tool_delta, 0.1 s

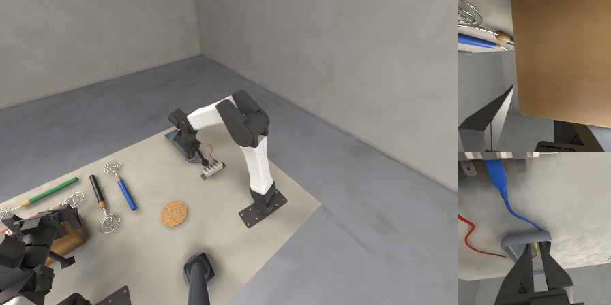R -181 620 516, -33 90 27, -67 -2 -75, 17. L -528 525 196, -42 20 89, -90 -23 -38, 75. Camera 642, 0 76 65, 100 0 0

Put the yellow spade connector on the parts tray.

R494500476500500500523 L500500500
